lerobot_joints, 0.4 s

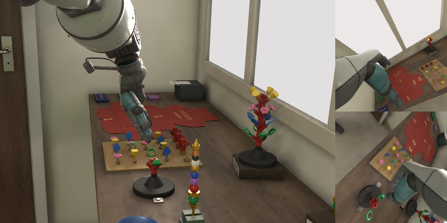R joints 108 42 -115 107 -114 55 159, 679 -176 111, 32 -52 -79, 12 85 -51, 7, tips 21 38 153, 23 79 155, 9 53 91. L joints 90 52 -37 121 67 -110 51, 611 252 537, 0 0 -100, -100 0 0, 119, tips 22 14 152, 30 -130 154, 6 -130 154. Torso joints 528. Camera 481 -1182 463, 23 93 -27, 97 -24 2
{"right_j1.pos": 107.8, "right_j2.pos": 42.4, "right_j3.pos": -115.2, "right_j4.pos": 106.7, "right_j5.pos": -113.9, "right_j6.pos": 54.7, "right_j7.pos": 159.4, "right_grip.pos": 6, "right_thumb_x.pos": 21.4, "right_thumb_y.pos": 37.9, "right_thumb_z.pos": 152.9, "right_index_x.pos": 23.5, "right_index_y.pos": 78.6, "right_index_z.pos": 154.7, "right_middle_x.pos": 8.8, "right_middle_y.pos": 52.6, "right_middle_z.pos": 90.8, "left_j1.pos": 89.8, "left_j2.pos": 52.2, "left_j3.pos": -37.2, "left_j4.pos": 121.1, "left_j5.pos": 67.1, "left_j6.pos": -109.7, "left_j7.pos": 50.6, "left_grip.pos": 100, "left_thumb_x.pos": 21.5, "left_thumb_y.pos": 13.6, "left_thumb_z.pos": 151.9, "left_index_x.pos": 29.9, "left_index_y.pos": -129.6, "left_index_z.pos": 153.6, "left_middle_x.pos": 5.8, "left_middle_y.pos": -130.1, "left_middle_z.pos": 154.5, "t1.pos": 527.9}

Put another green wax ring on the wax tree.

{"right_j1.pos": 103.4, "right_j2.pos": 45.0, "right_j3.pos": -110.9, "right_j4.pos": 108.4, "right_j5.pos": -112.6, "right_j6.pos": 40.9, "right_j7.pos": 161.9, "right_grip.pos": 7, "right_thumb_x.pos": 21.5, "right_thumb_y.pos": 37.8, "right_thumb_z.pos": 153.0, "right_index_x.pos": 23.3, "right_index_y.pos": 77.6, "right_index_z.pos": 154.6, "right_middle_x.pos": 8.8, "right_middle_y.pos": 53.5, "right_middle_z.pos": 92.8, "left_j1.pos": 89.8, "left_j2.pos": 52.2, "left_j3.pos": -37.2, "left_j4.pos": 121.2, "left_j5.pos": 67.1, "left_j6.pos": -109.7, "left_j7.pos": 50.6, "left_grip.pos": 100, "left_thumb_x.pos": 21.5, "left_thumb_y.pos": 13.6, "left_thumb_z.pos": 151.9, "left_index_x.pos": 29.9, "left_index_y.pos": -129.6, "left_index_z.pos": 153.6, "left_middle_x.pos": 5.8, "left_middle_y.pos": -130.1, "left_middle_z.pos": 154.5, "t1.pos": 527.9}
